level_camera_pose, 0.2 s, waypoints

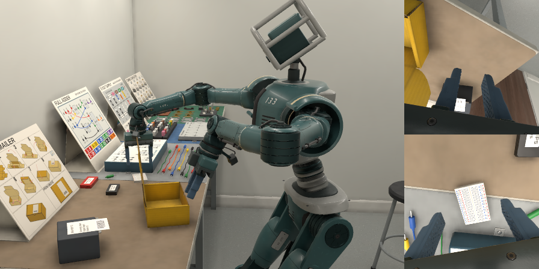R -256 570 1743, 0 100 2, -97 1 -25, 79. L -35 494 1223, -41 91 -8, 18 -1 -98, 30. Base. Camera 656, 0 25 97, 100 0 0
R436642686500600502403501475079 L491624556459591492518499402030 B500500500

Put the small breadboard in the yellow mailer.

R435648688500600502403500474076 L491623556458590492518499402030
